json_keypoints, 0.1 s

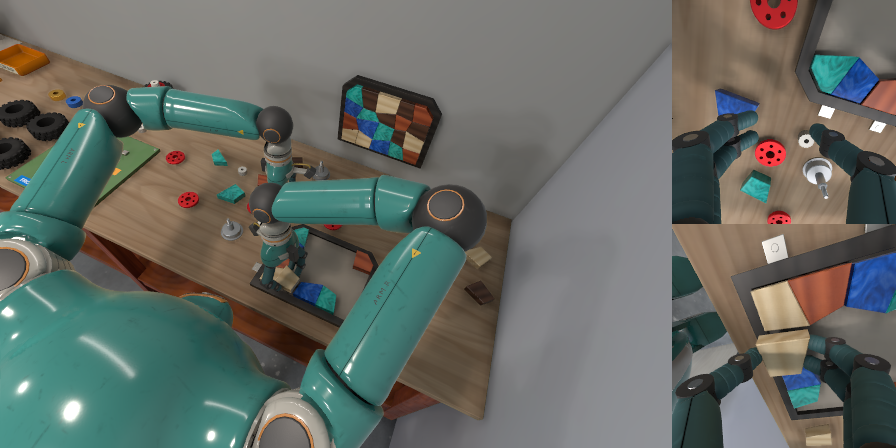R 325 -49 935, -8 -12 -99, 98 -20 -5, 40, tips 0 -30 145, 12 29 147, -12 26 146. L 500 55 965, 1 -1 -100, -97 -24 0, 52, tips 0 35 146, 12 -34 146, -12 -34 147. Base. Camera 56 -244 1610, 55 18 -81, 41 -91 7
{"right": {"points": [334.5, -35.1, 1054.1, 295.8, -43.1, 936.9, 354.5, -55.2, 933.7], "thumb": [0.0, -29.5, 144.9], "index": [11.5, 29.3, 146.5], "middle": [-11.5, 25.8, 146.4]}, "left": {"points": [498.8, 56.2, 1084.9, 464.6, 46.8, 964.8, 534.5, 63.9, 965.1], "thumb": [0.0, 35.0, 145.6], "index": [11.5, -34.0, 146.5], "middle": [-11.5, -34.2, 147.1]}, "base": [0.0, 0.0, 0.000]}

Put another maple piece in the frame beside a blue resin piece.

{"right": {"points": [335.1, -34.8, 1052.1, 304.3, -45.3, 934.5, 348.3, -54.3, 932.3], "thumb": [0.0, -19.1, 142.5], "index": [11.5, 20.6, 144.7], "middle": [-11.5, 18.6, 144.7]}, "left": {"points": [498.9, 56.2, 1084.8, 464.6, 46.8, 964.7, 534.6, 63.8, 965.0], "thumb": [0.0, 35.1, 145.6], "index": [11.5, -34.3, 146.5], "middle": [-11.5, -33.7, 147.1]}}
